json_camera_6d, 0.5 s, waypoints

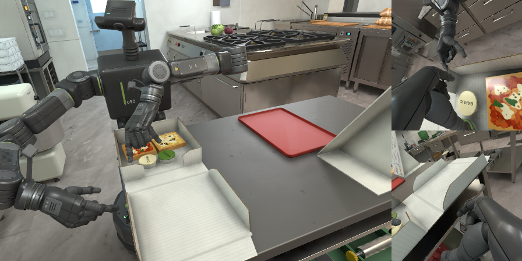R -236 177 633, 58 13 80, 73 34 -59, 50, tips 15 2 125, 15 91 125, 6 44 74, -10 40 66, -21 39 59. L -150 55 725, 19 91 37, 56 -41 72, 72, tips 15 12 123, 15 -106 124, 6 -44 74, -10 -40 66, -21 -39 59. Base. Camera 1279, -6 -89 -46
{"right": {"position": [-0.236, 0.177, 0.633], "rotation": [0.355, -0.929, -0.103, 0.731, 0.344, -0.589], "gripper": 0.050, "thumb": [0.015, 0.002, 0.125], "index": [0.015, 0.091, 0.125], "middle": [0.006, 0.044, 0.074], "ring": [-0.010, 0.040, 0.066], "little": [-0.021, 0.039, 0.059]}, "left": {"position": [-0.150, 0.055, 0.725], "rotation": [-0.805, -0.071, 0.589, 0.562, -0.412, 0.717], "gripper": 0.072, "thumb": [0.015, 0.012, 0.123], "index": [0.015, -0.106, 0.124], "middle": [0.006, -0.044, 0.074], "ring": [-0.010, -0.040, 0.066], "little": [-0.021, -0.039, 0.059]}, "base": [0.000, 0.000, 0.000]}

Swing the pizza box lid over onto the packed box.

{"right": {"position": [-0.199, 0.172, 0.653], "rotation": [0.309, -0.940, -0.146, 0.746, 0.335, -0.576], "gripper": 0.050, "thumb": [0.015, 0.002, 0.124], "index": [0.015, 0.091, 0.125], "middle": [0.006, 0.044, 0.074], "ring": [-0.010, 0.040, 0.066], "little": [-0.021, 0.039, 0.060]}, "left": {"position": [-0.159, 0.100, 0.744], "rotation": [-0.805, -0.073, 0.589, 0.562, -0.412, 0.717], "gripper": 0.072, "thumb": [0.015, 0.013, 0.123], "index": [0.016, -0.105, 0.124], "middle": [0.006, -0.044, 0.074], "ring": [-0.010, -0.040, 0.066], "little": [-0.020, -0.039, 0.060]}, "base": [0.000, 0.000, 0.000]}
